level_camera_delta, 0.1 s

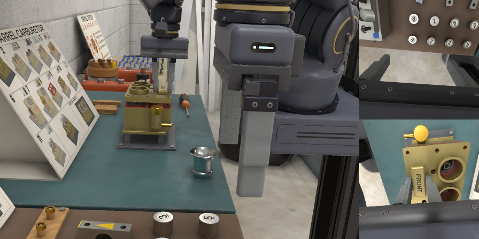R -31 214 957, -1 100 0, -100 -1 -2, 25. L 62 140 351, 0 100 0, -3 0 100, 110. Base. Camera 1128, 1 30 96, 100 -5 0

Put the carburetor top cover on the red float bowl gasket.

R500500500500499500476 B500500500
